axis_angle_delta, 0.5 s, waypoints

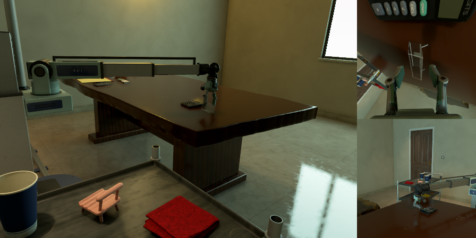R 876 -492 812, -39 -33 -86, 92 -18 -35, 60. Base. Camera -285 -1596 1200, 61 73 -30, 78 -63 4

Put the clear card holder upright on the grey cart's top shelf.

position: -1.0 -0.8 -2.0; rotation: -0.42 -0.66 0.62 0.1
base: 0.0 0.0 0.0
